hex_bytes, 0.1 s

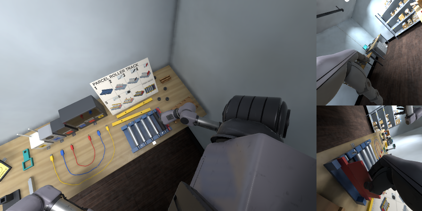R 36 825 238, -31 87 39, -81 -2 -59, 3, tips 15 36 124, 21 54 125, 5 53 125, -12 43 56, -28 40 51. L -487 627 -348, 4 89 -45, 36 41 84, 96, tips 15 12 123, 26 -105 124, 5 -106 125, -16 -106 122, -40 -102 103. Base. Head -60 68. Camera 924, 0 93 38, 100 0 0

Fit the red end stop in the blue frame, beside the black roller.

80E7FD81F800800800FFF800800800800800800800800800800800800800800800800800800800800800000800800800800800800800800800800800800800800800800800800800800
